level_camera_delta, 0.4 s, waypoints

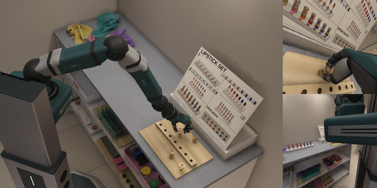R 212 1345 1089, 0 100 0, 100 0 1, 26, tips 15 26 124, 23 67 125, 7 67 125. Base. Camera 1401, 1 71 70, 100 -1 0

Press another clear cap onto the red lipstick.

R500500500500499500493t500504500i500497500m500496500 B500500500
